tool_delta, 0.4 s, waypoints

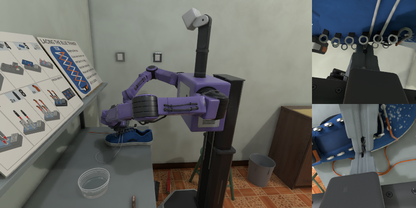R -183 482 973, -5 94 -34, -99 0 14, 2. L -190 468 940, 21 63 75, -98 17 13, 4. Base. Camera 567, 1 31 95, 100 -2 0

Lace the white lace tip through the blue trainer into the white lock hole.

R500500500500500500498 L500499501501500500496 B500500500
